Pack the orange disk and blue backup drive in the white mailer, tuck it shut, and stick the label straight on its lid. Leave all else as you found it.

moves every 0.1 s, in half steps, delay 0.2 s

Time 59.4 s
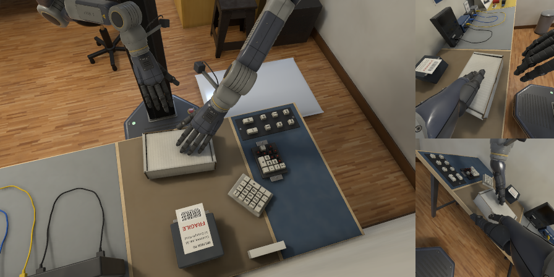C562 R463667387496600508548509413051t576564601i525625614m505634617r485599620l464600601e383631439 L499672355490592537560476576030t556396574i527356596m505347602r482355596l460377585e564581406

Rt479479497l506497483
Rt489492498r500499494l502500494 Lm496505505r498504505
R504500488498502499500t493509500i500491501m500491500r500500495l501501496 L502500505
R510498467496502498500i500488501m500488500 L502480505r498504505
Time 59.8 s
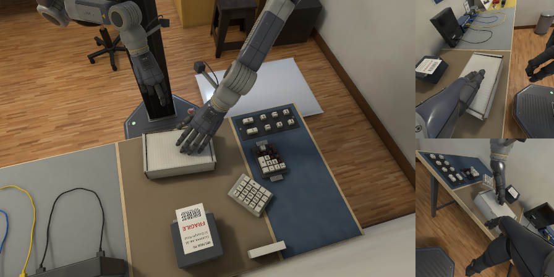C562 R463667387496600508548509413096t522491624i523606624m506607625r490540571l478538564e383631439 L499672355490592537560476576029t556396574i527356596m504347603r482356597l460377585e564581406

R516494445493502496500t498512501i500488501m500489500 L520464501510504494500r499504505
R521490426488502496500t500512500i500488500m500488500 L549456495504508496500m500500501r501499500
R526486417485504495500t500512500i500488500m500488500 L571460493499510497500m503496496r502497497e516478526
R527484415481506493500t500512500i500489500m500488500 L583470490498514499500m503496495r502496496e513488527
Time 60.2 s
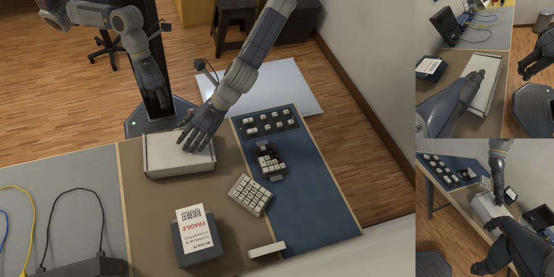C562 R465667379497600505547506412081t515500624i523595625m506596625r490540566l478539560e386633434 L501668355492591541561472574027t556396574i527356596m501352607r480359601l460377585e565578406

R525484414480506490500t500505500i500490500m500489500 L588478485496520498500m503497496e508498520
R524482411479506489500t500507500i500497500m500497500r500501499l501500499 L588486481495524497500m501497496e504502511
R525482410478506491500t500501500i500498500m500497500r500501500l501500500 L583490481493524496500e501504503
R524482411476506490500t500503500i500498500m500498500 L580492484495524497500e499504502
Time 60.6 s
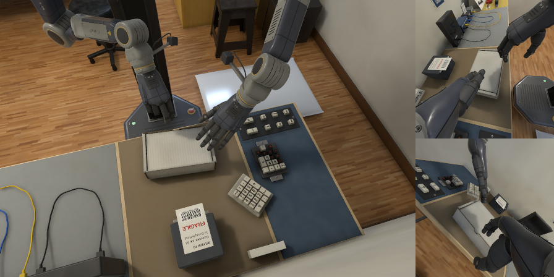C562 R472664360502600492544492411054t515512625i523581626m506582626r490540566l478539560e391637421 L519661353498592539569473568028t556396574i527356596m504350606r482355598l460377585e568575412

R523482413474506489500t500505499i500495499m500495499l500500499 L568492489496522496500e497502492
R523484413472508488500t501517497i500490499m500490498r500500497l500500497 L550492494497516496500
R523486413470508488500t500504500i500498500m500497500r500499500l500500499 L530494497498508499500
R523490413470508488500t500496501i500503501m500502501r500500501l500500501 L511496501498504499500
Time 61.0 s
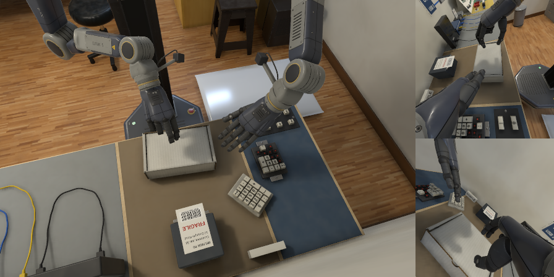C562 R478660339508596475539473412047t515516624i523577625m506578625r490540566l479539560e394638408 L537660349506594535579474556028t556396574i527356596m504350606r482355597l460377585e568576413

R523496413470508488500r500500502
R524502411469508487500m500503500
R523508413469508487500t500498500
R522516419470506488500
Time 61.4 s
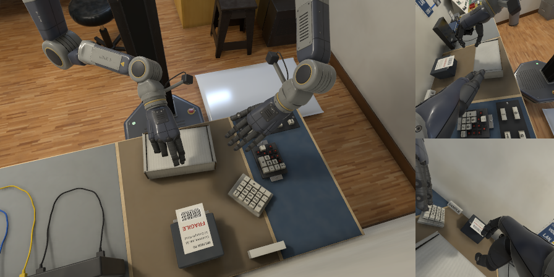C562 R484658318514588454530452418043t515518625i523577626m506576626r490540566l479539559e397636397 L542659348508594533581474552028t556396574i527356596m504350606r482355597l460377585e568576413

R518520433476506490500
R512518453482504491500
R507512472489502495500
R501504489495502497500
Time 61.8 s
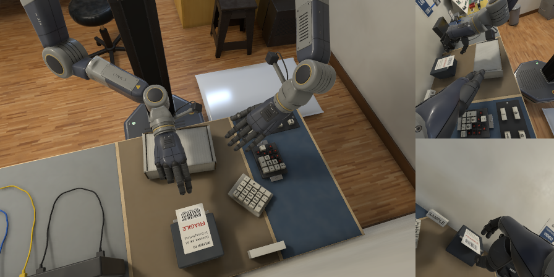C562 R489661299518575436521434428046t515517625i523577626m506577625r490540566l478539560e403633386 L542659348508594533581474552028t556396574i527356596m504350606r482355597l460377585e568576413

R497500501
hold
hold
hold
